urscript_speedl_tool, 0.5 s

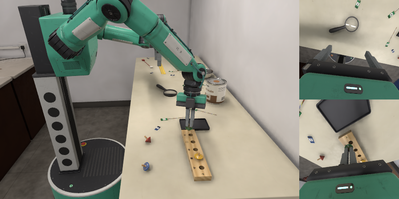R 147 471 716, -6 97 -22, 95 -1 -31, 5. L 36 334 1152, 0 100 0, 9 0 -100, 110. Base. Camera 1344, -1 45 89, 100 3 0

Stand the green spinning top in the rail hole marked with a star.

speedl(in_tool([0.008, 0.013, 0.049, 0.00, 0.00, 0.00]), a=5) # right
rq_move(255) # right
speedl(in_tool([0.000, 0.000, 0.000, 0.00, 0.00, 0.00]), a=5) # left
rq_move(0) # left
set_base([0.000, 0.000, 0.000])
